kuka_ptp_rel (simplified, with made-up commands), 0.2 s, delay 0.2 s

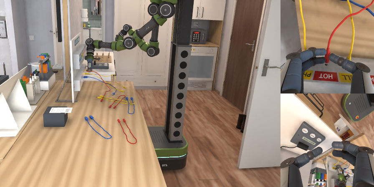R joints 34 -5 136 11 -88 -163, 424 -369 1033, 21 26 -94, -76 65 0, 21, tips 0 -20 130, 12 19 131, -12 19 131. L joints -21 41 50 -38 -102 -72, 668 70 910, 4 0 -100, -1 100 0, 5, tips 0 12 128, 12 -11 129, -12 -11 130. Torso joints 687. Base. Camera 541 2192 1429, -14 -94 -31, -99 13 5

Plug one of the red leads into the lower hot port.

R: GRIP(21.3)
L: PTP_REL {A1 -0.05, A2 -0.23, A3 0.24, A4 -0.11, A5 0.43, A6 0.48}
L: GRIP(0.0)
